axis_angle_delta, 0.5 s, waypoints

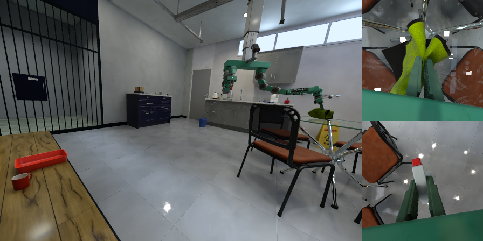R 400 -282 1052, 40 -5 -92, -12 -99 0, 17. L 509 713 851, 28 26 -92, 67 -74 0, 7. Base. Camera 1982 -761 879, -98 -7 -19, -8 99 7

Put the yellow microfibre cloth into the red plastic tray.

right position: 0.0 0.0 0.0; gripper: 1.2
left position: -2.3 -9.3 7.1; rotation: -0.04 0.13 -0.99 7.9; gripper: 0.4
base: 0.0 0.0 0.0
